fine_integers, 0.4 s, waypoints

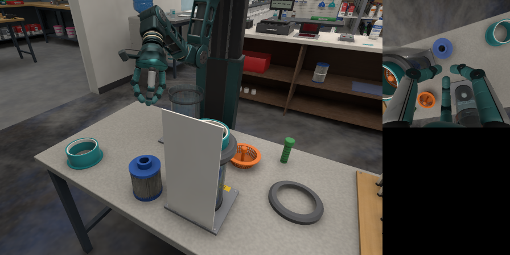R 507 -35 322, 29 -2 -96, -76 -61 -22, 20, tips 0 -19 153, 16 9 153, -16 9 153. Base. Camera 1027 335 620, -77 -33 -54, -40 91 1
50740,-3451,32206,-26940,13300,-4120,1997,0,-1877,15268,1555,897,15267,-1571,907,15266,0,0,0

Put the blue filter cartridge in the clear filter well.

54990,-3531,19519,-27160,12773,-4027,1977,0,-1797,15270,1511,930,15276,-1521,936,15274,-6,0,3
